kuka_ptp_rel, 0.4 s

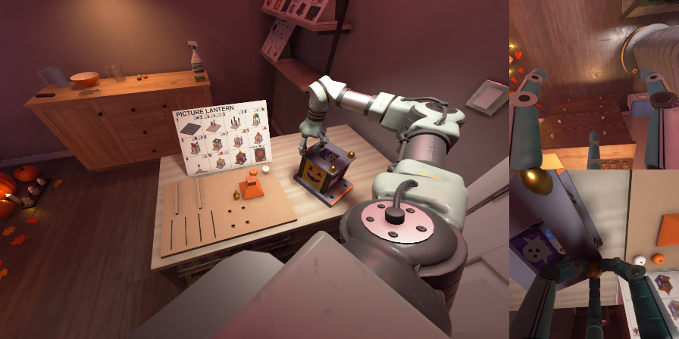R joints 65 84 -68 89 -126 105 121, 387 -585 177, 0 0 -100, 86 51 0, 20, tips 0 -18 147, 16 9 147, -14 10 146. L joints 54 96 -44 117 -123 120 -108, 308 501 277, 0 0 -100, 0 -100 0, 142, tips 0 82 147, 71 -41 147, -71 -41 147. Torso joints 423. Base. Head -40 46. Camera 86 -53 660, 53 -45 -72, -65 -76 0

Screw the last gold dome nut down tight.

R: PTP_REL {A1 -0.15, A2 -0.17, A3 0.25, A4 -0.28, A5 -0.16, A6 0.41, A7 1.26}
R: GRIP(4.6)
